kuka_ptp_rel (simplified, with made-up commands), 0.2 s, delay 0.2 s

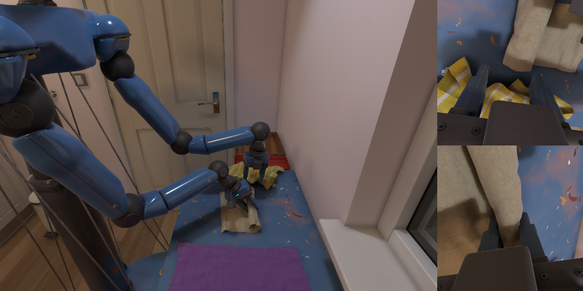R joints -37 14 83 -19 -69 -55, 556 63 845, 55 4 -84, 83 7 55, 26. L joints -4 27 80 1 -113 -81, 567 176 900, -10 -1 -99, -99 -8 10, 57. Torso joints 708. Base. Camera 494 -612 1504, -7 87 -48, 100 6 -5

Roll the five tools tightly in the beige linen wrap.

R: PTP_REL {A1 -1.85, A2 -2.89, A3 0.57, A4 -7.58, A5 5.99, A6 6.05}
R: GRIP(23.8)
L: PTP_REL {A1 -0.13, A2 0.08, A3 -0.27, A4 0.00, A5 0.19, A6 0.12}
